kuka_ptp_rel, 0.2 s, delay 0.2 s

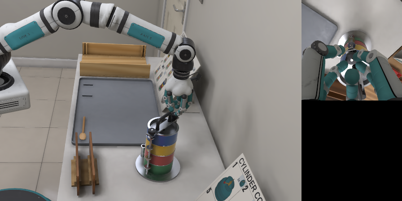R joints 32 49 60 0 71 102, 644 -368 238, 0 0 -100, -69 -72 0, 32, tips 0 -34 147, 16 -4 147, 9 13 146, 13 -17 93, -15 -5 146. Torso joints 697. Base. Camera -69 -1286 997, 46 71 -53, 87 -49 9

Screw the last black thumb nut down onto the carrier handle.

PTP_REL {A1 -0.05, A2 0.07, A3 0.08, A4 -0.16, A5 -0.05, A6 -20.87}
GRIP(32.3)
